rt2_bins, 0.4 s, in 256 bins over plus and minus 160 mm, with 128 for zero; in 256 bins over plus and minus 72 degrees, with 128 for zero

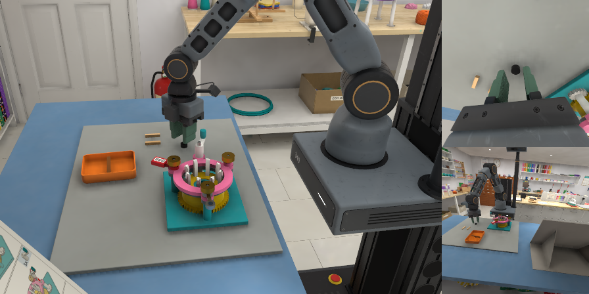R 460 -136 46, -1 0 -100, -66 75 0, 30. Base. Camera 529 799 573, -15 -84 -52, -99 16 3

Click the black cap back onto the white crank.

0 128 129 114 128 128 128 174 128 128 128
